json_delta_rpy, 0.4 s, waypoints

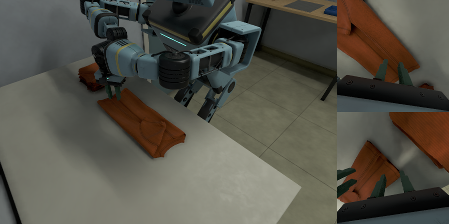R 406 -122 873, 17 13 -98, -54 -82 -21, 37. L 493 -26 877, 1 2 -100, 58 -82 -2, 28. Base. Camera 786 674 1443, -48 -56 -67, -76 65 0

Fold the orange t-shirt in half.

{"right": {"position": {"x": -9.0, "y": 6.5, "z": -12.7}, "rotation": {"roll": -3.1, "pitch": 4.7, "yaw": 20.7}, "grip": 0.37}, "left": {"position": {"x": 25.9, "y": -45.3, "z": -12.3}, "rotation": {"roll": 1.0, "pitch": 1.3, "yaw": -21.3}, "grip": 0.31}, "base": {"forward": 0.0, "left": 0.1, "turn_left": 0.0}}
